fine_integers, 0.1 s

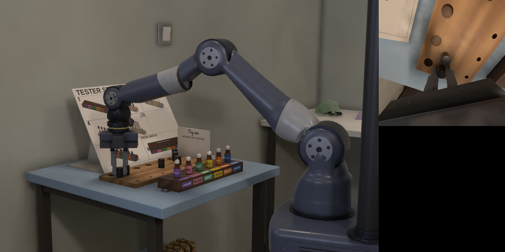R 667 -53 834, 0 1 -100, -93 -38 0, 20. Base. Camera -87 1387 1240, 34 -93 -16, -94 -34 0
66683,-5303,83437,-26028,17508,71,2012,0,0,0

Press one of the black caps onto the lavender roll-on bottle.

66678,-5306,83990,-26062,17448,-16,0,-14,-16,-6
